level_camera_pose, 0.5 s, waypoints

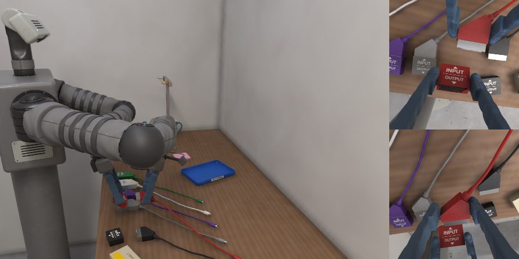R -160 560 907, -25 97 -6, 23 0 -97, 49. L -253 557 905, 26 96 6, 23 0 -97, 54. Camera 663, 1 33 95, 100 -2 0
R460640477475597494523500403049 L437639476526596506523500403054

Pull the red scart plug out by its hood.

R452652476475597494524500403035 L433639499526596507524500403039
